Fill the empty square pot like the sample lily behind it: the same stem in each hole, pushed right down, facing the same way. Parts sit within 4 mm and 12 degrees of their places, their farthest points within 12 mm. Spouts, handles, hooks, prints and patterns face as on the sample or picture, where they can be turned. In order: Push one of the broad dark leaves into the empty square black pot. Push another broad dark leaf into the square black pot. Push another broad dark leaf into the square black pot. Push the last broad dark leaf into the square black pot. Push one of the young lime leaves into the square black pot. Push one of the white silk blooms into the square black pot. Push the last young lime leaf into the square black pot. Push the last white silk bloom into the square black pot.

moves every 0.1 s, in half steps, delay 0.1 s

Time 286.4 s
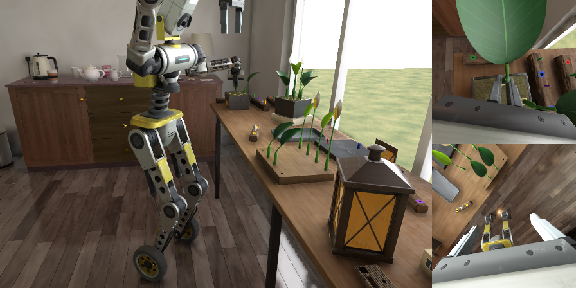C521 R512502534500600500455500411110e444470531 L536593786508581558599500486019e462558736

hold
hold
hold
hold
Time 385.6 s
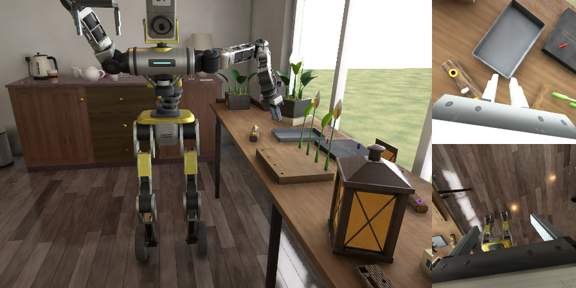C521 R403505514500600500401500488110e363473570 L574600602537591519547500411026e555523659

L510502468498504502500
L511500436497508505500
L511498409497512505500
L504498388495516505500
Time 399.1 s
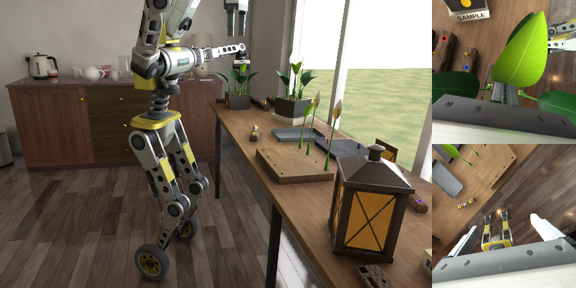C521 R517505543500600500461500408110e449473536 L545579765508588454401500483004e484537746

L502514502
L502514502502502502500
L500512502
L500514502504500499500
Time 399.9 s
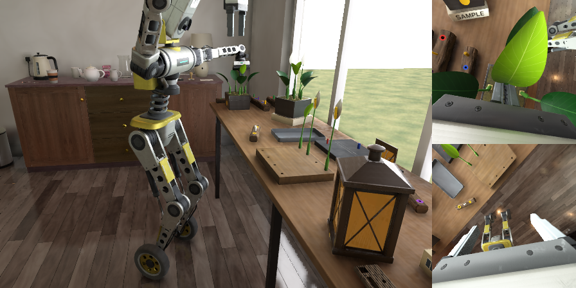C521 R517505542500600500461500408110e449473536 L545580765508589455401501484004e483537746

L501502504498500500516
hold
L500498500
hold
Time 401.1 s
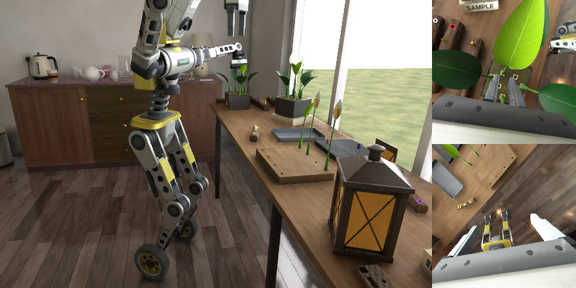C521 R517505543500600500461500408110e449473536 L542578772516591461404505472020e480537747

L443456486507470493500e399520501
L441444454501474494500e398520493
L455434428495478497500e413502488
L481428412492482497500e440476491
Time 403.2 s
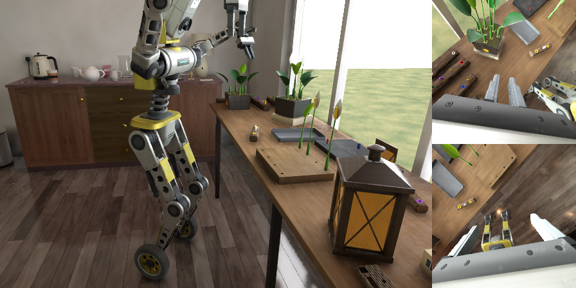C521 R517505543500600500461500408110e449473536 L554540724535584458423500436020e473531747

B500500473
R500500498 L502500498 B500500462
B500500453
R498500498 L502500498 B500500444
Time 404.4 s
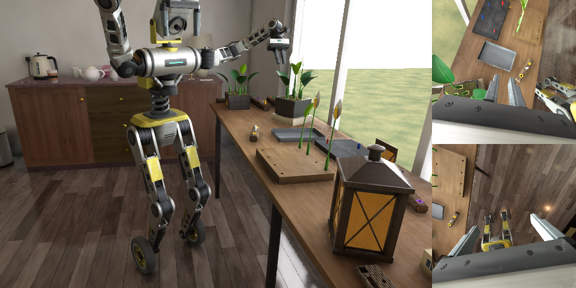C521 R467505514500600500422500438110e404473540 L586540655510584446402500481020e526531715

B500500431
B500500438
B500500446
L500500502 B500500454
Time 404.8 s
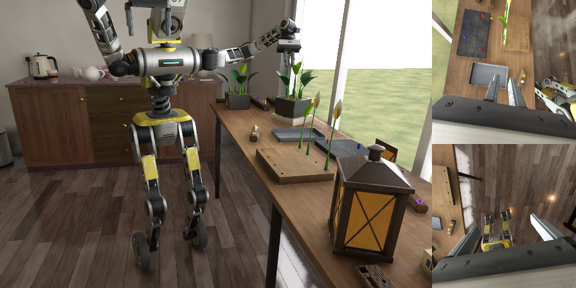C521 R443505510500600500411500455110e386473549 L588540623499584446400500502020e543531694

B500500464
L500500502 B500500475
R502500500 B500500486
R504500501 L501500504
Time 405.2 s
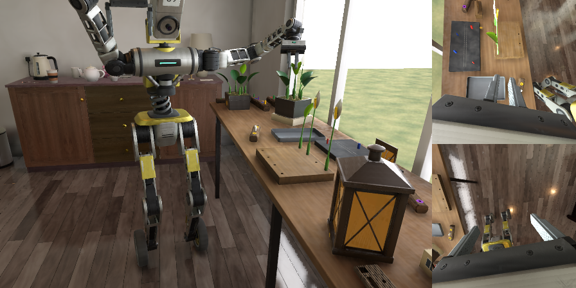C521 R429505510500600500406500466110e378473555 L587540606493584446401500513020e549531682

hold
hold
hold
hold
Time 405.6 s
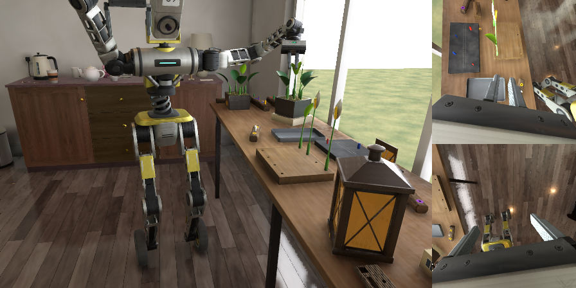C521 R429505510500600500406500466110e378473555 L587540606492584446401500514020e550531681

L498506484500496500500
L493514467498492500500
L487526435498486500500
L479536410496480501500
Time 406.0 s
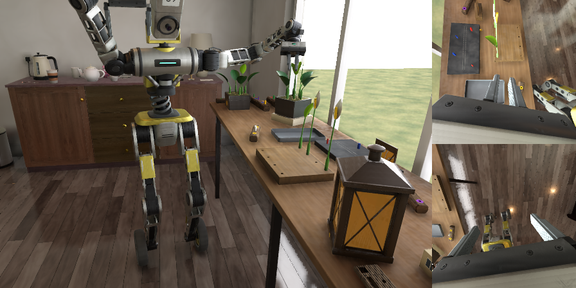C521 R429505510500600500406500466110e378473555 L586542601495583445400500509020e550531681

L474546393494472501500
L469550387494468499500
L467552386494466499500
L467552388492464499500
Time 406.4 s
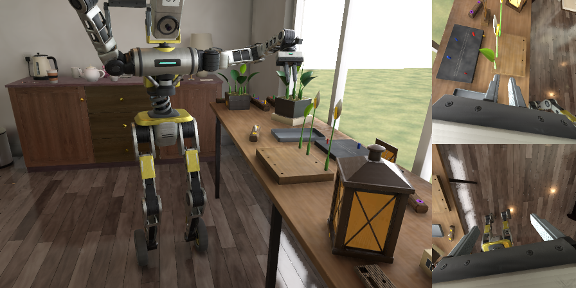C521 R429505510500600500406500466110e378473555 L580552578507582442401500489020e554531676

L472556389492460499500
L476558390492458497500
L482558391492458497500
L491560394492456497500
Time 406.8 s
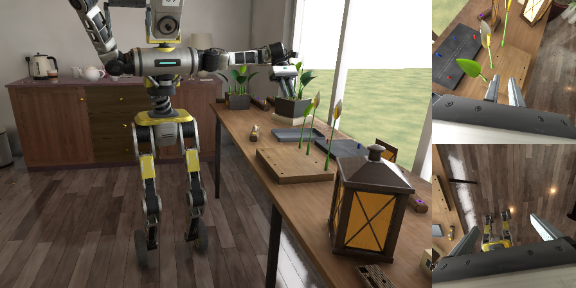C521 R429505510500600500406500466110e378473555 L574564554524578443408500461020e562533660

L503562394491454495500e520540374
L513562395493454495500e507540366
L528560399493456493500e493542368
L540560403495458493500e482538375
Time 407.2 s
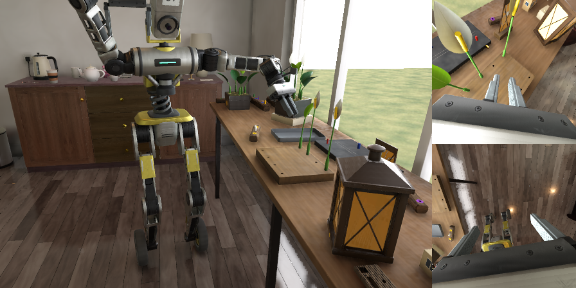C521 R429505510500600500406500466110e378473555 L575577532544574450426499433020e566541633

L560558410495462495500
L575548416495466495500
L571538435497476494500
L558524455499486496500
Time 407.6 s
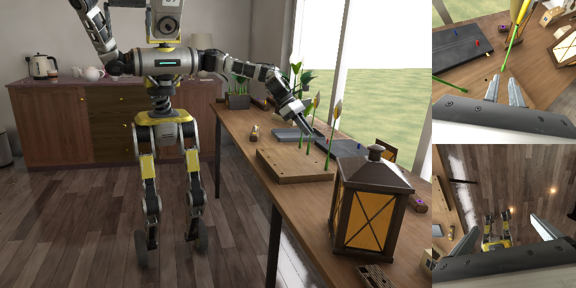C521 R429505510500600500406500466110e378473555 L588589513559571461445499416020e561548609

L541512474500492498500
L524504486
L511500494
hold
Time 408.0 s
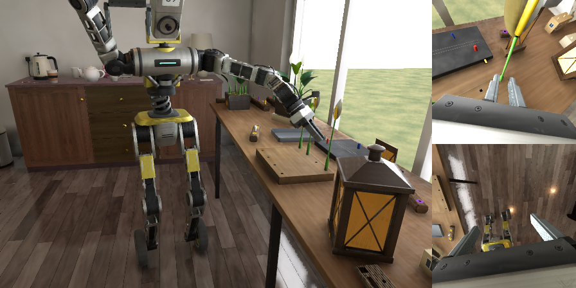C521 R429505510500600500406500466110e378473555 L595591507561570463449499414020e556550599

hold
L502500502500498500500
hold
hold
hold
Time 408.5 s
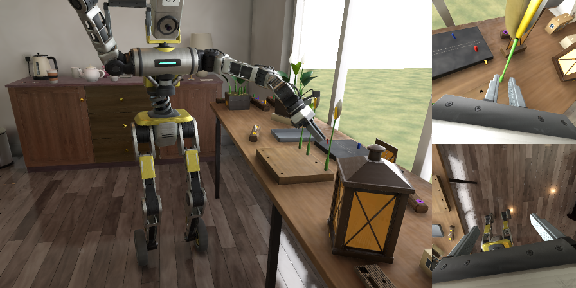C521 R429505510500600500406500466110e378473555 L595591507561570464450499413020e556550599

L511502492
L522506485500498498500
L531508479498496498500
L533506479498494498500
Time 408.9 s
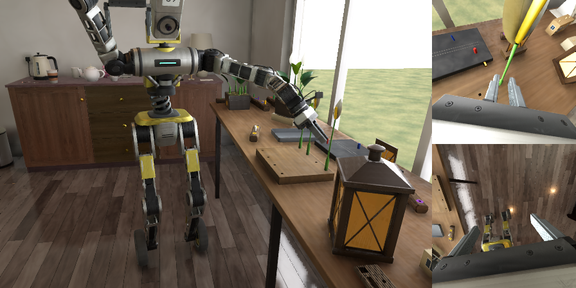C521 R429505510500600500406500466110e378473555 L598592505562570464451499413020e555550597

L528502484
L517502489
hold
hold
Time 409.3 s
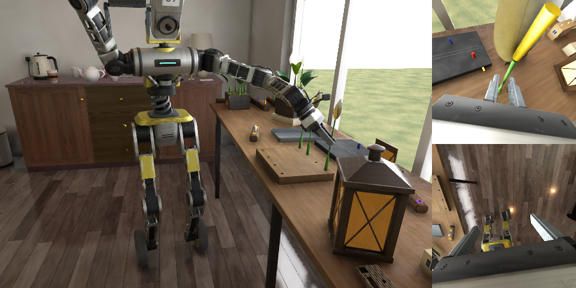C521 R429505510500600500406500466110e378473555 L603593502563569465453499412020e551550591

hold
L500500500500500500480
hold
L500500500
hold
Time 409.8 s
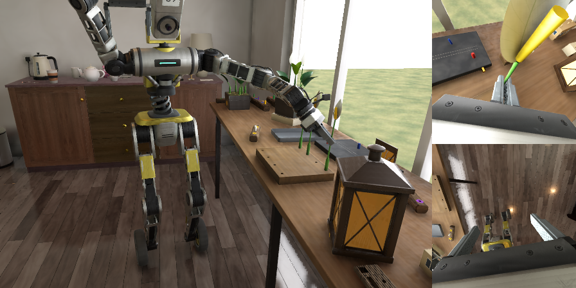C521 R429505510500600500406500466110e378473555 L603593502563569465453499412004e551550591

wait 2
L500486500
L500470500
L500458502
L497450507
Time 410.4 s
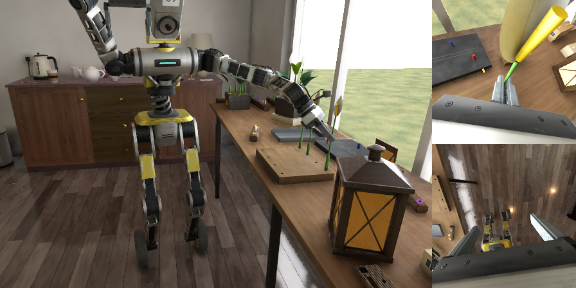C521 R429505510500600500406500466110e378473555 L603589502563569465453499412004e552549591

L485436522500504500500e527474534
L470424543500508500500e541468563
L459418567500512500500
L453416580500514502500
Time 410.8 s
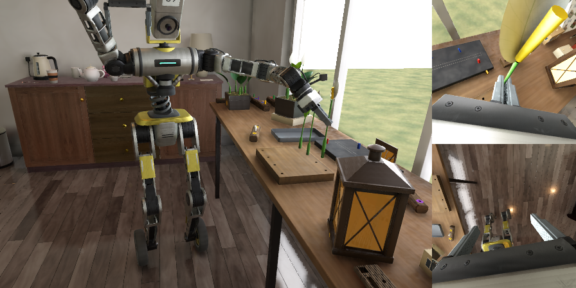C521 R429505510500600500406500466110e378473555 L599574509562569462449498414004e557544599

L452416586500514502500
L454416589502514502500
L461418593502514502500
L469418595500516502500
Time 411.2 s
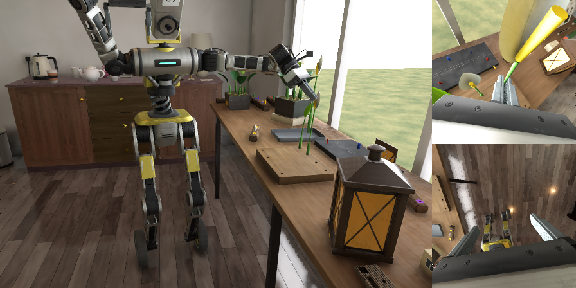C521 R429505510500600500406500466110e378473555 L589556527557569456440498420004e565539618

L482418600500516500500
L493420602500514500500
L501422603500514500500
L507422604500514500500
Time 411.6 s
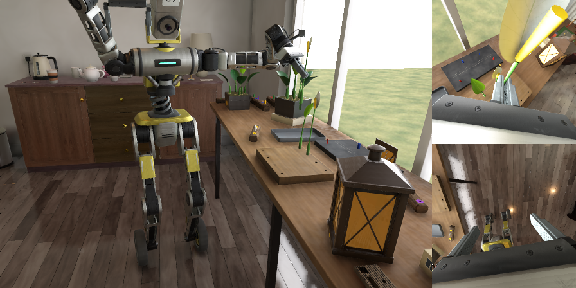C521 R429505510500600500406500466110e378473555 L586539549552569450432498427004e567534638

L515422605500512498500
L519422604500512498500
L521424602500512500500
L520430598500512500500
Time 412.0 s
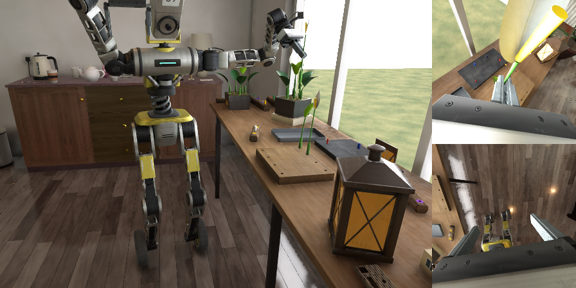C521 R429505510500600500406500466110e378473555 L589522571548568445425499434004e564532655

L518442580500508500500
L513456559500504500500
L507472533502502500500
L505486518
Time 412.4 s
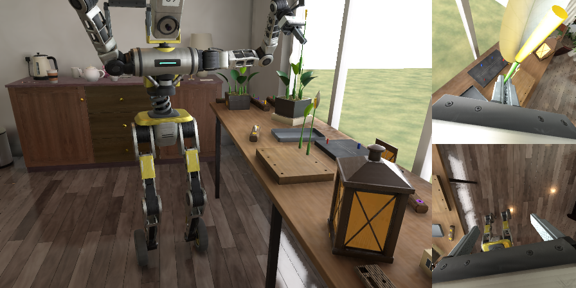C521 R429505510500600500406500466110e378473555 L592511587544568442422498438004e561532661

L503494506
hold
L500500500
hold
B500500501
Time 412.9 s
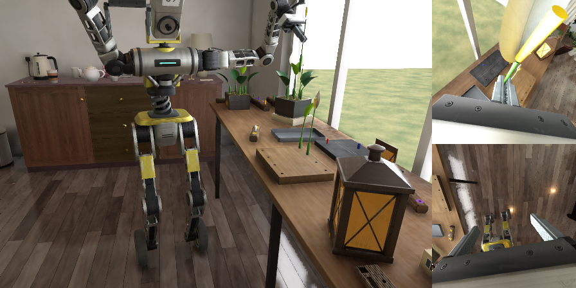C521 R429505510500600500406500466110e378473555 L593510588545568442421499438004e562531660

B500500506
B500500515
B500500527
R502500502 L500500502 B500500538
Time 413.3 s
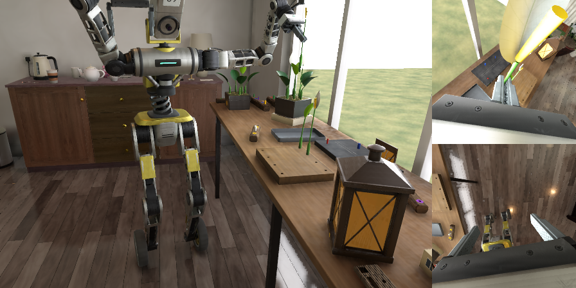C521 R432505510500600500407500463110e379473554 L594510593546568444423499436004e561531663

L501500504 B500500547
R502500500 B500500556
R502500500 B500500564
B500500570
